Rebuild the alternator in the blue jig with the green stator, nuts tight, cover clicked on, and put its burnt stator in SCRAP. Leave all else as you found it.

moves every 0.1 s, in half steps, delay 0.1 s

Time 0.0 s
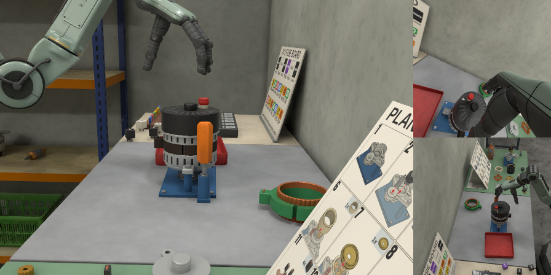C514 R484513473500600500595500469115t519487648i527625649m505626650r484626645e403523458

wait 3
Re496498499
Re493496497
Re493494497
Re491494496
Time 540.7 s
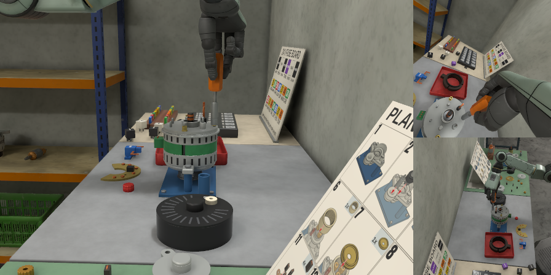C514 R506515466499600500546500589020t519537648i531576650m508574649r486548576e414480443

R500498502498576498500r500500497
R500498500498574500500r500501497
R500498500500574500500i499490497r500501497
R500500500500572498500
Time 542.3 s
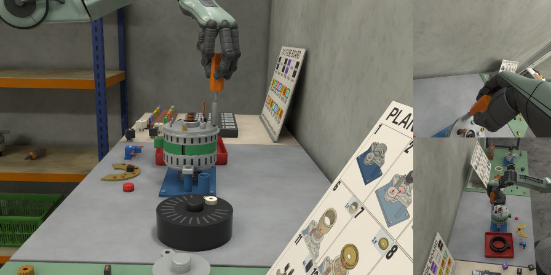C514 R506515467500600500557500418025t519534648i531579650m508577649r486550569e406483463

R496500497500424500500t500498500r500499507
R498498498500422500500r500499506
R500500500500424500500r500499504
R502502500502426500500
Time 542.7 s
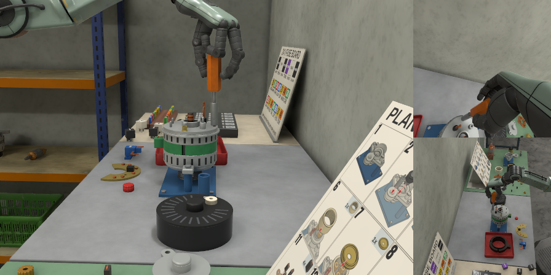C514 R505515466500600500589500455034t519529648i531583650m508583650r487549577e398488457

R500500500502430500500r500500501
R500498500500430498500r500500501
R500500500500430498500
R500500498502428500500
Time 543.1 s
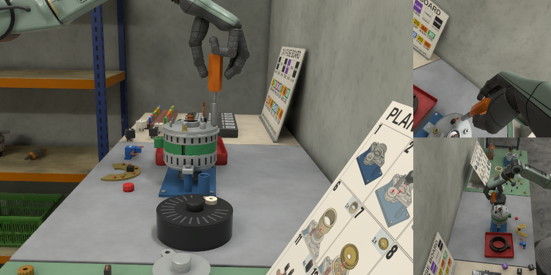C514 R506515467500600499600500508034t519529648i531583650m508583650r487548579e396490451

R500498498502428500500
R500500500502426500500
R500500500502424500500
R500500498502422500500
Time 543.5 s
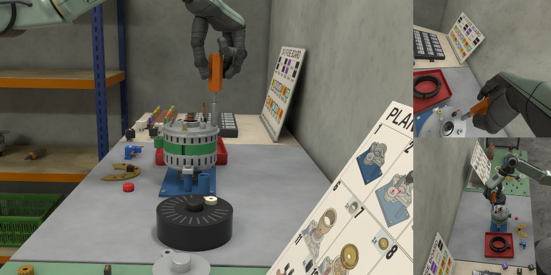C514 R506515467500600499581500559034t519529648i531583650m508583650r487548580e403487446

R500500498500420500500
R502498500500418502500t500502500i500497500m500498500
R502498500502416502500t500505500i500494500m500494500
R500498500502428500500t500508500m500491500
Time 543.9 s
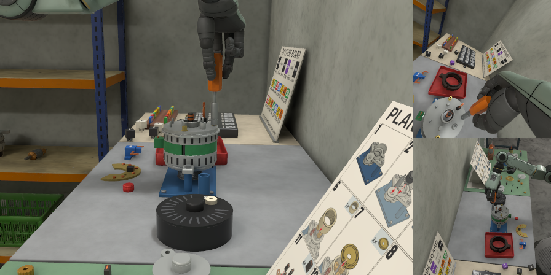C514 R506515467500600499533500594033t519530648i531582650m508582650r487548580e417478442

R500498500500460500500t500508500i500494499m500495500
R498498500500498502500t500498500i500494500m500496500
R498498500500540502500t501502499i500496499m500499499r500500499
R498500500500570500500t502510497i499494498m500496498r500500497
